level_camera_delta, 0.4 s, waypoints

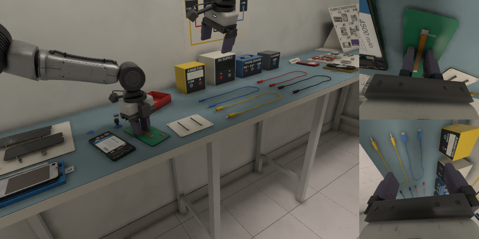R 111 105 746, -14 94 31, -53 -34 78, 94. L -154 327 596, 0 100 0, 70 0 72, 22. Base. Camera 1193, -4 45 89, 100 9 0

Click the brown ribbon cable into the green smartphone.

R500500500 L500502500500500500485 B500500500
